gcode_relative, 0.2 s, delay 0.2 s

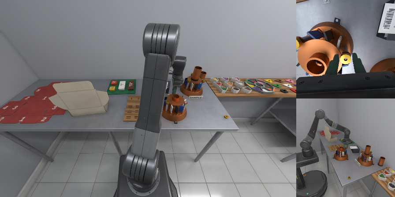R 530 -268 139, 0 0 -100, 98 -21 0, 34. Base. Head -6 42. Camera -85 -10 646, 74 -7 -67, -10 -99 0

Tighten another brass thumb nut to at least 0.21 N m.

G91 G1 X0.1 Y-0.4 Z0.0 A0.0 B-0.4 C0.8 S20.5
